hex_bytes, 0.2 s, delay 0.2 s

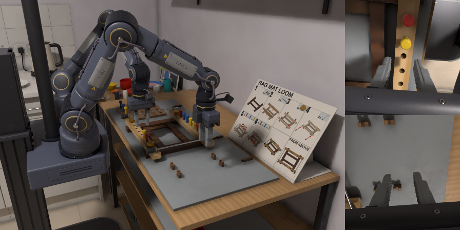R 109 492 964, 0 100 0, 41 0 -91, 35. L -138 531 1208, 0 100 0, -92 0 -40, 36. Base. Camera 645, -1 38 93, 100 1 0

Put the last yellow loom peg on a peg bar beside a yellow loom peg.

800800800800800800AF75477DB81E800800800AC8800800800
